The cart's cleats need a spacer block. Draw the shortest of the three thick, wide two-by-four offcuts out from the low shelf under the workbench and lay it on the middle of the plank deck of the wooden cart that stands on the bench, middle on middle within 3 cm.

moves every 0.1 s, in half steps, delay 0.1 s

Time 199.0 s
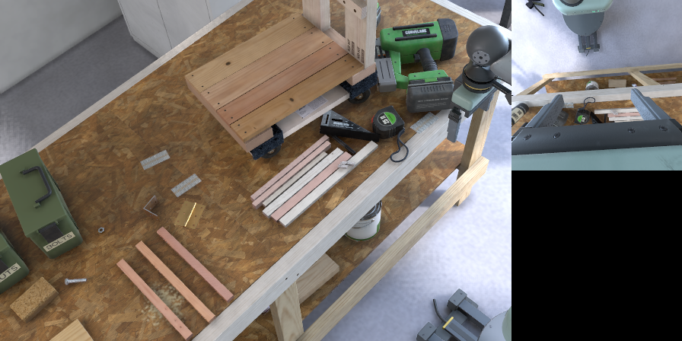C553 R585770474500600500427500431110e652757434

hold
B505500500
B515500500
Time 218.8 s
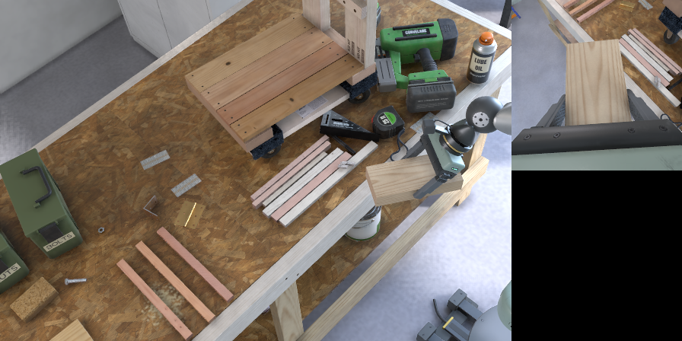C553 R552792455439579491485500599089e668737419

R502478501e500470500
R502486501e500484500
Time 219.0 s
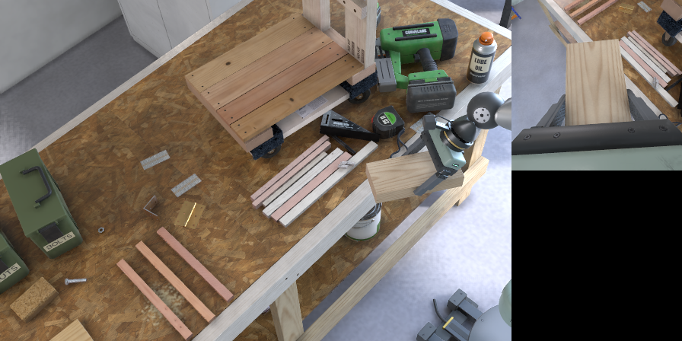C553 R552789455439579491485500599089e667733419

R501492498
hold
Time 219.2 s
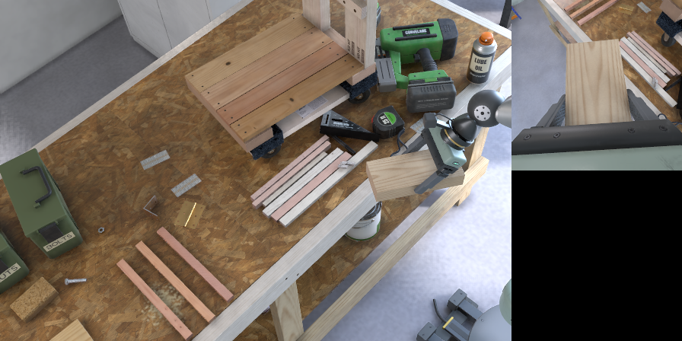C553 R552789455439579491485500599089e667730420

hold
hold
hold
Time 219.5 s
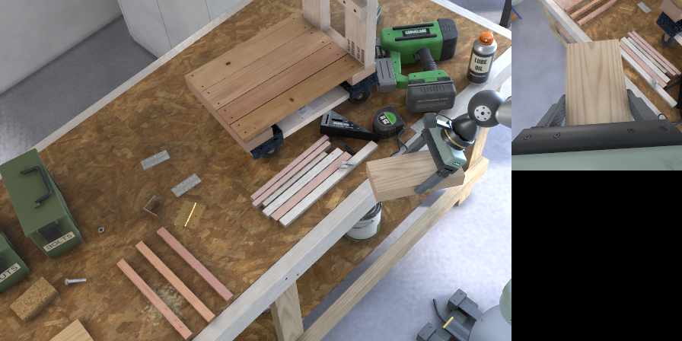C553 R552788455439579491485500599089e668731419

B507500500
B520500500
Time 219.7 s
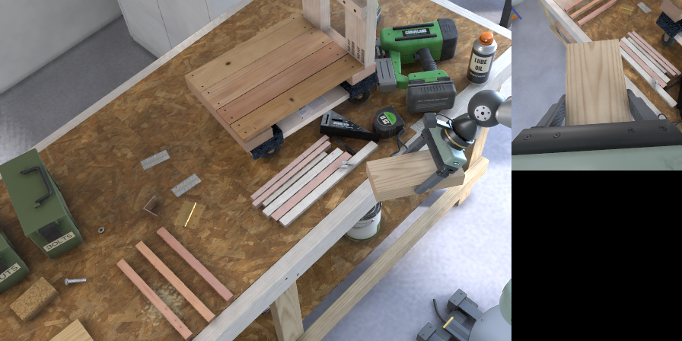C553 R552788455439579491485500599089e668731419

B535500500
B546499500
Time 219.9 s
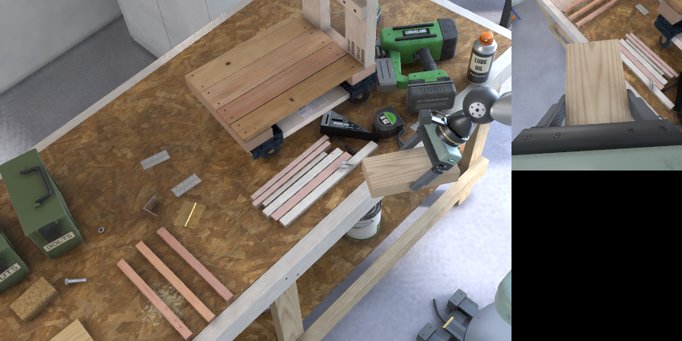C553 R548788459439579491485500599089e665731422

B552499500
B553500499
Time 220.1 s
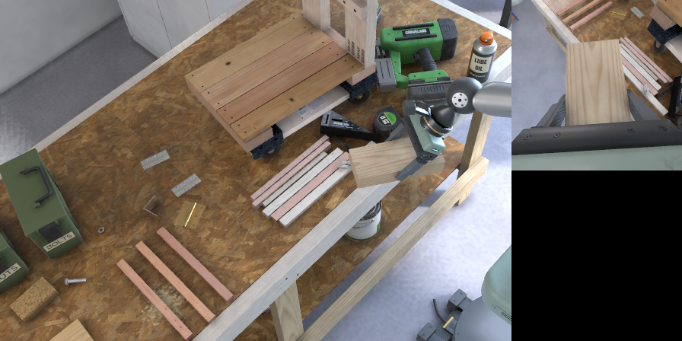C553 R541788467439579491485500599089e658731429

B547500499
B535500500
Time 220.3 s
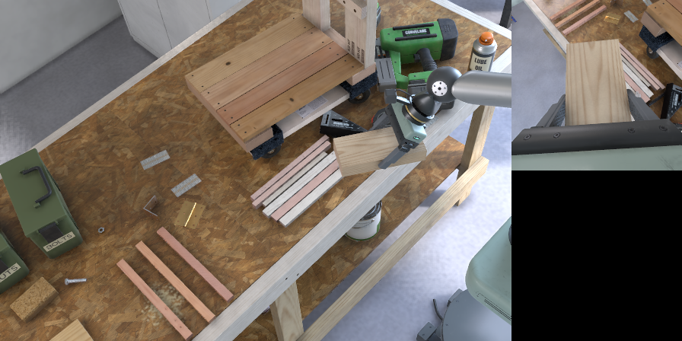C553 R532788476439579491485500599089e650731438

B520500500
hold
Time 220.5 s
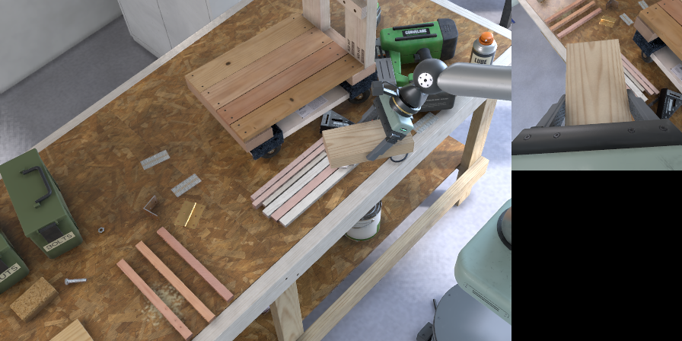C553 R527788482439579491485500599089e644730445

hold
hold
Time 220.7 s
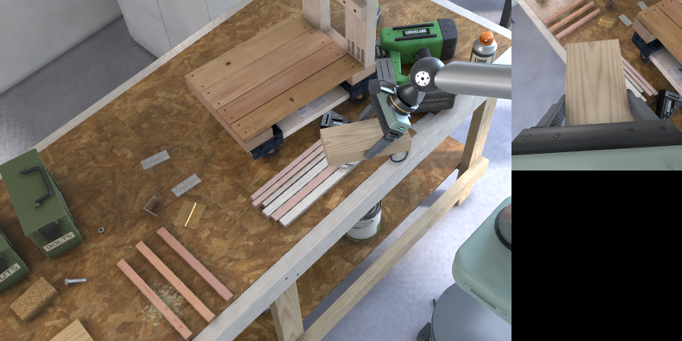C553 R527788482439579491485500599089e643731446

hold
hold
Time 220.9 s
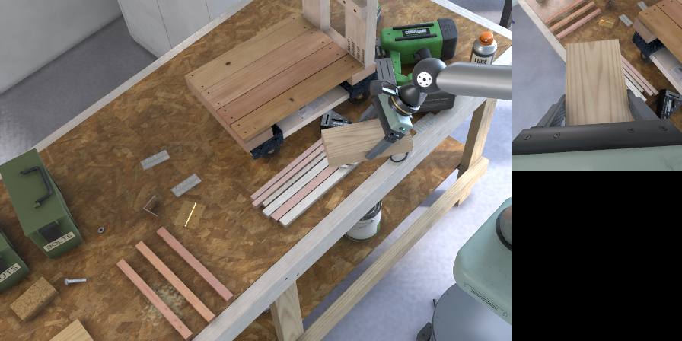C553 R528788481439579491485500599089e643731445

hold
R487500520500504500500
R473502545500508500500
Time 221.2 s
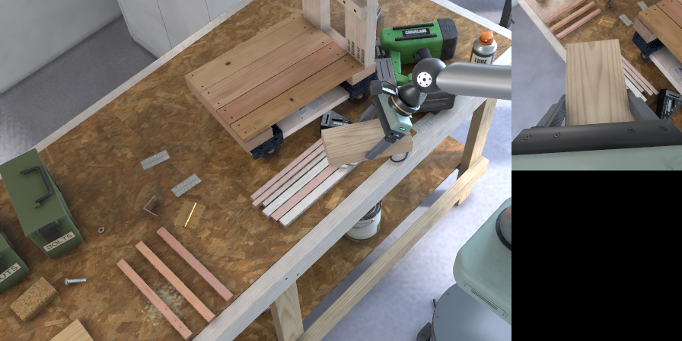C553 R528788481439579491485500599089e643731446

R462504561500510500500
R456502569500512500500
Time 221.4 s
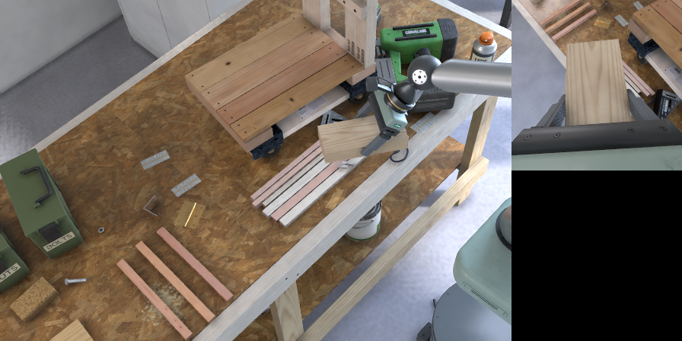C553 R525789486439579493488500599089e640730449

R450502580500514500500
R446504588500516503500
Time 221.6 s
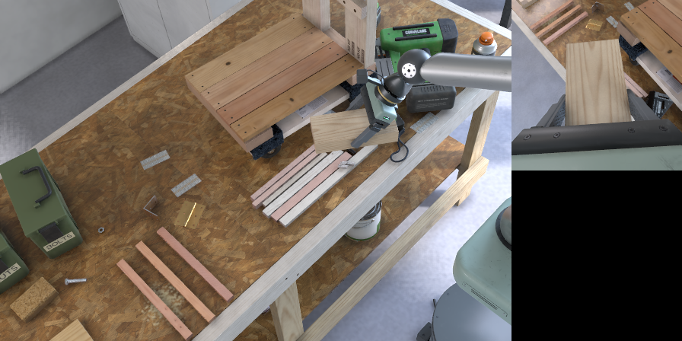C553 R520789494439579495492500600089e634730454

R444504591500518503500
R443504592500518500500
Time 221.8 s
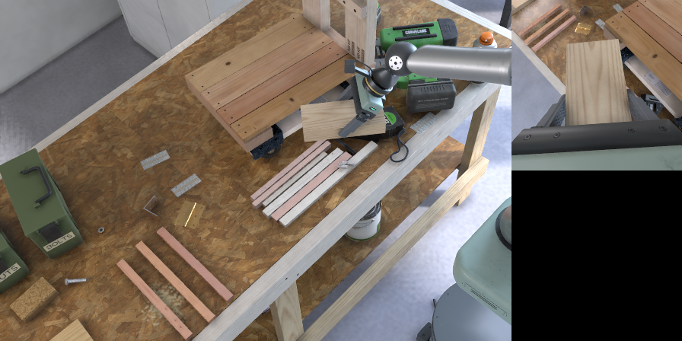C553 R512790506438579500500500600089e625730465

R441504594500518500500
R443504592502518501500
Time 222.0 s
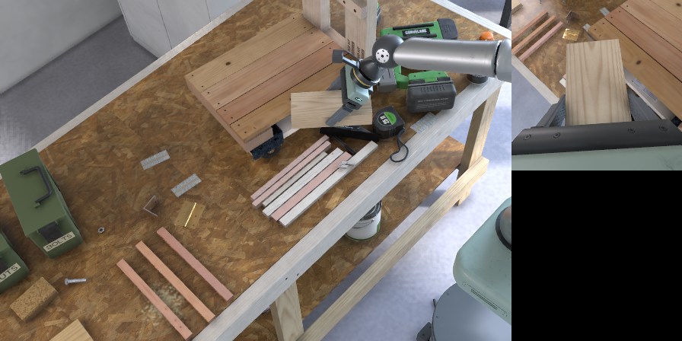C553 R507790514439579503505501600089e621731469

R443502592502518501500
R443502592502516501500
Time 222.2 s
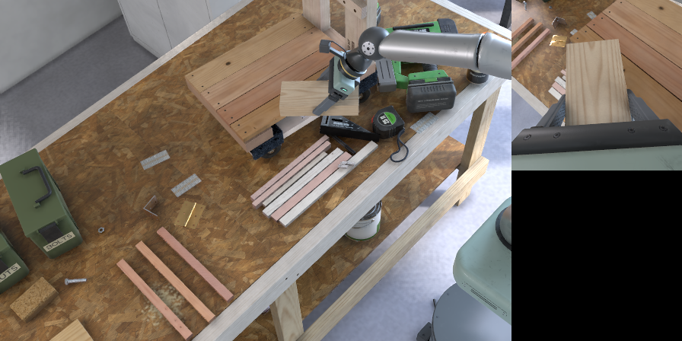C553 R501791525439579507512500599089e614734476

R443504592502516501500
R444504591502518501500
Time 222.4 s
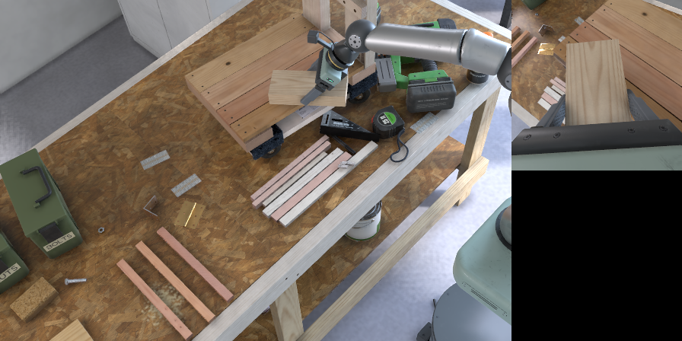C553 R494792535440579511518500598089e607737482

R443504592502518501500
R443502592500516503500
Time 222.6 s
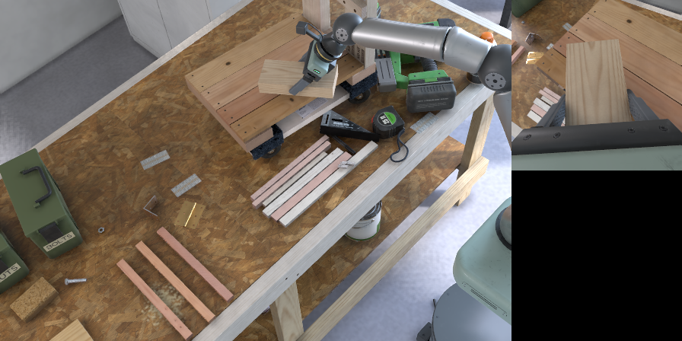C553 R488793545441579515525500597089e599742488

R445504589499516502500
R448508582500516500500
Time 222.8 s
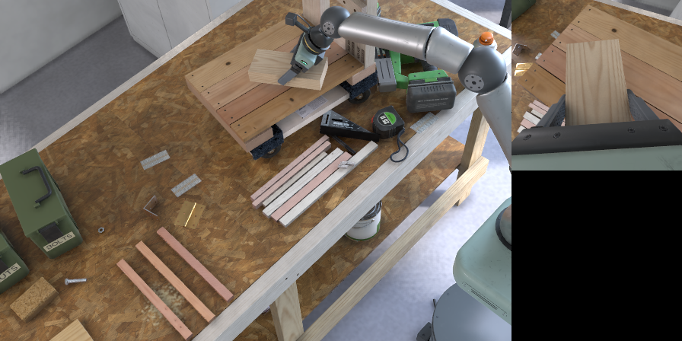C553 R481793556442579519531500595089e591749494

R456524565502512501500
R470540545502508501500
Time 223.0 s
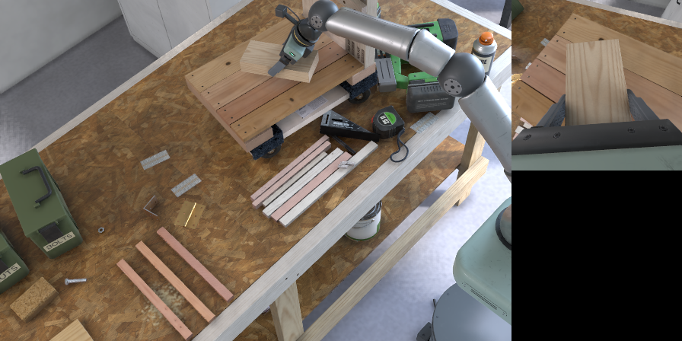C553 R475794565443579522537501593089e582758500

R485544526502506501500
R494542511
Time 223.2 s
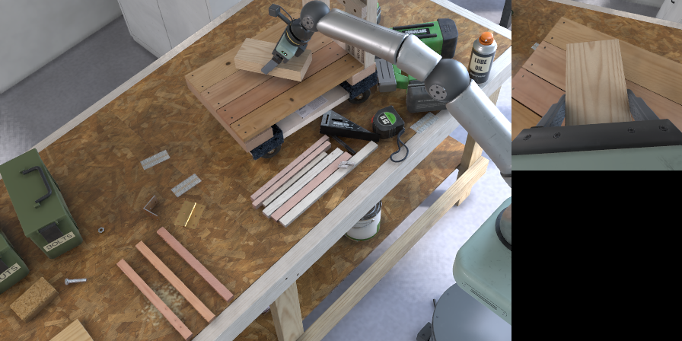C553 R472799570444579524540500592089e577765503

R499532502
R502522501
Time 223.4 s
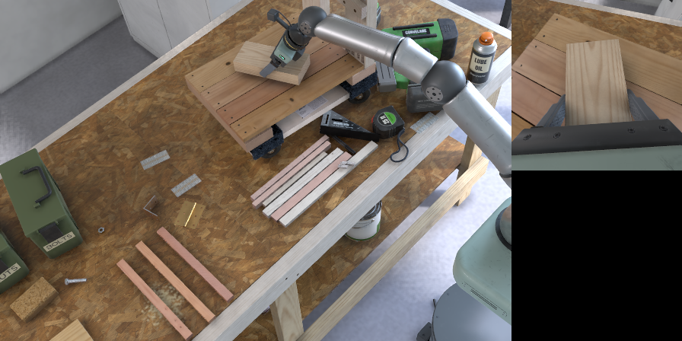C553 R471804572444579525541500591089e577766504

R501510498
hold
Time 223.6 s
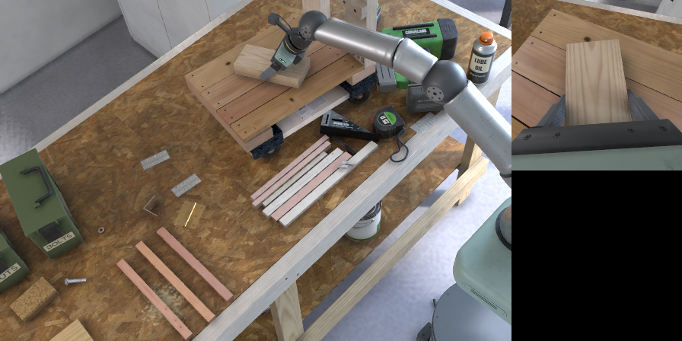C553 R471806572443579525541500591089e577766504

hold
R500508500500500500521
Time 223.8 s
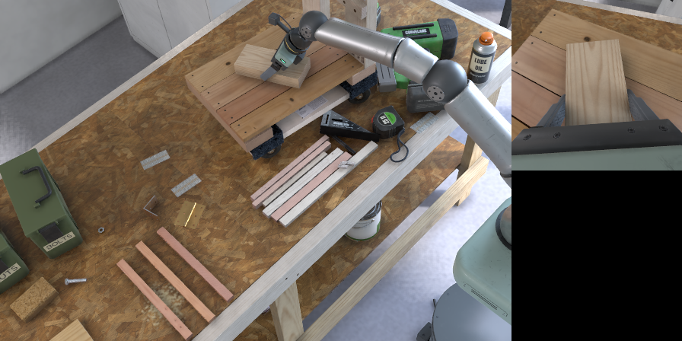C553 R471806572443579525541500591089e577765504

hold
hold
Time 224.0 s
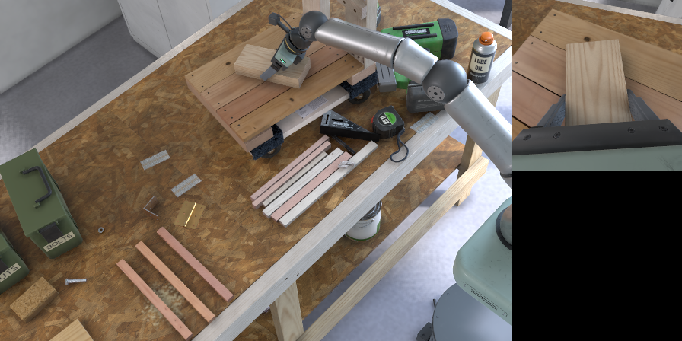C553 R471807572444579525541500591103e577765504

hold
R503484500
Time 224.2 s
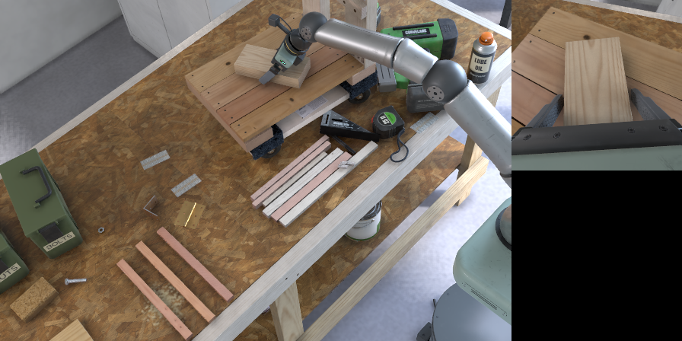C553 R471808572444579525541500591110e577765504

R505462497
R513440490
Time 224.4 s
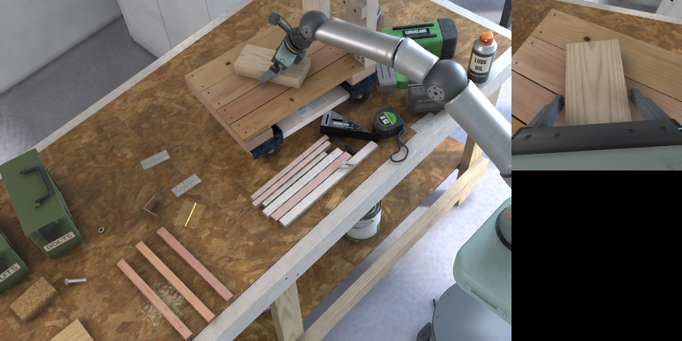C553 R471805572443579525541500591110e577765504

R520426480
R530422468
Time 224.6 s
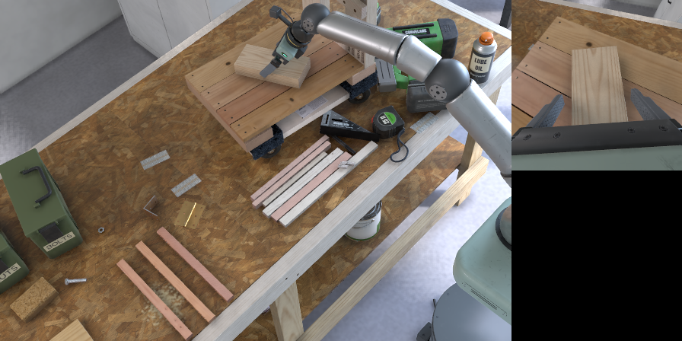C553 R473798570443578525541500591110e578764503

R538430458
R539440457e544450471
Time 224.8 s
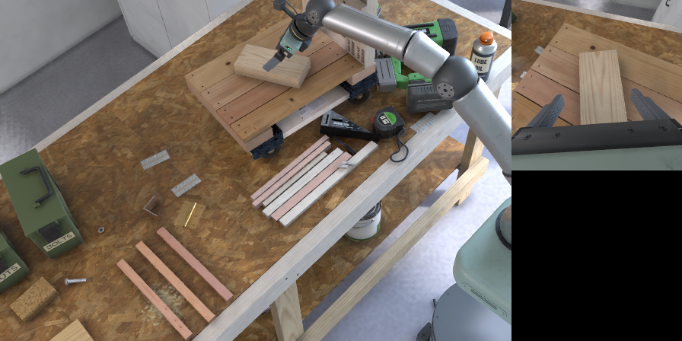C553 R477789566443578525541500591110e581759500

R534450460
R523468475
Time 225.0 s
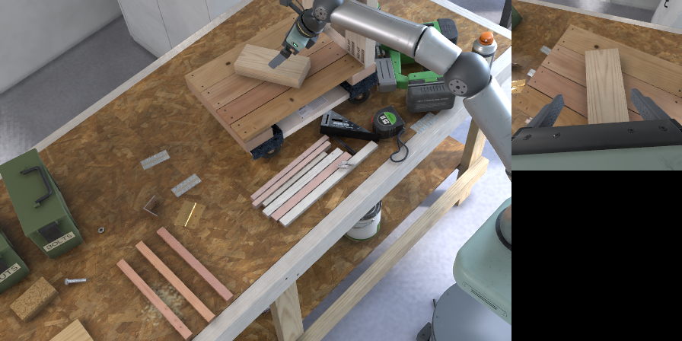C553 R481783562443578525541500591110e586753496

R509486489
hold
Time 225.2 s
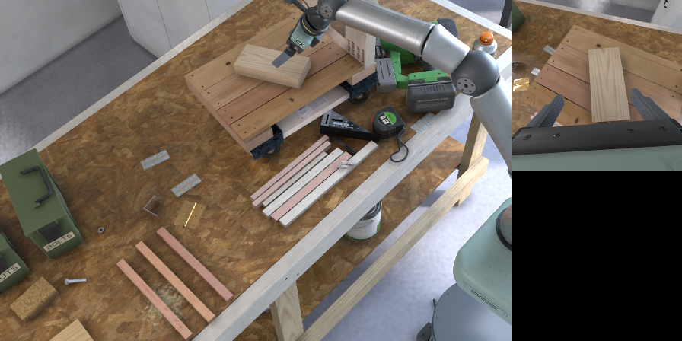C553 R483780559443578525541500591110e589750494

hold
hold
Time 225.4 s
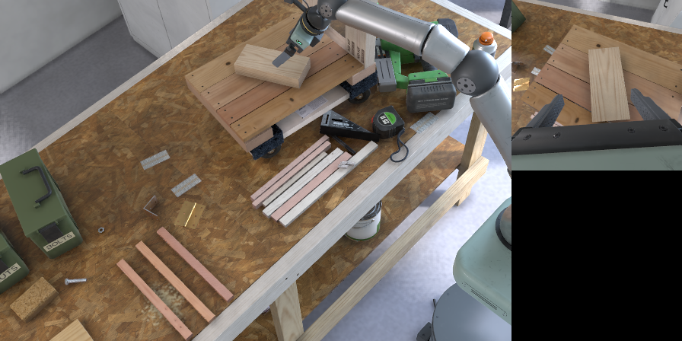C553 R483780559443579525541500591110e589750494

hold
hold
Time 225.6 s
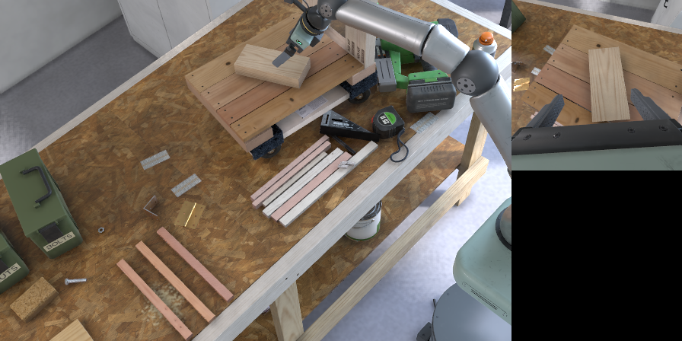C553 R483780559443579525541500591110e589750494

hold
hold
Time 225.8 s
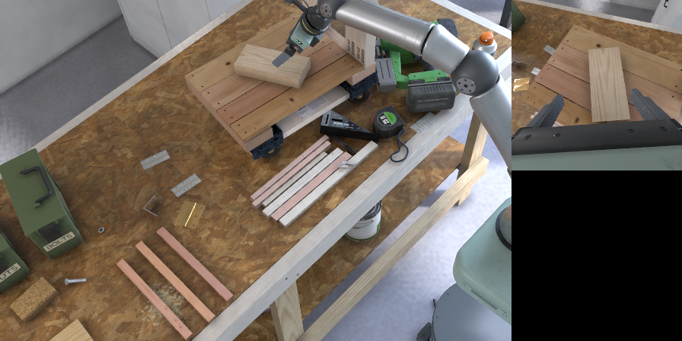C553 R483780559443579525541500591110e589750494

hold
hold
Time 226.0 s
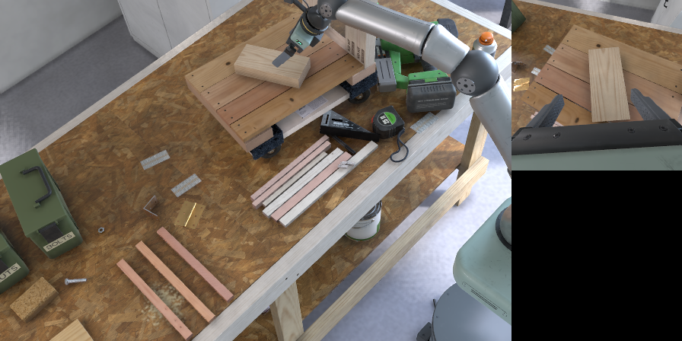C553 R483780559443579525541500591110e589750494

done
